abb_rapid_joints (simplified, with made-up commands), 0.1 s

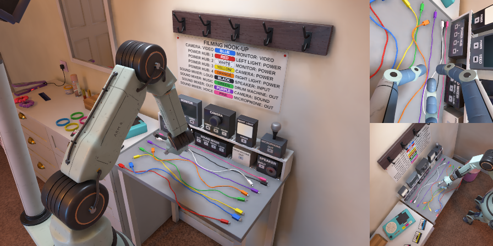R joints -7 35 122 -65 -37 82, 508 202 148, 42 61 -67, 90 -22 37, 21, tips 0 -18 146, 16 9 147, -16 9 146. Torso joints 319. Base. Camera -167 -552 863, 60 61 -51, 70 -72 -4
MoveAbsJ [-6.8,35.0,122.2,-65.5,-37.2,82.5], v10, fine, tool0;
g_MoveTo 20.5;
Set_thumb [0.0,-18.4,146.5];
Set_index [15.9,9.1,146.7];
Set_middle [-15.6,9.2,146.3];
Set_torso [318.5];
Set_base [0.0,0.0,0.0];

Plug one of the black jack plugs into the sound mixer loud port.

MoveAbsJ [-6.7,35.0,122.2,-65.6,-37.3,82.5], v300, fine, tool0;
g_MoveTo 20.2;
Set_thumb [0.0,-18.2,146.4];
Set_index [15.7,8.7,146.1];
Set_middle [-16.0,8.8,146.1];
Set_base [18.0,32.9,1.2];
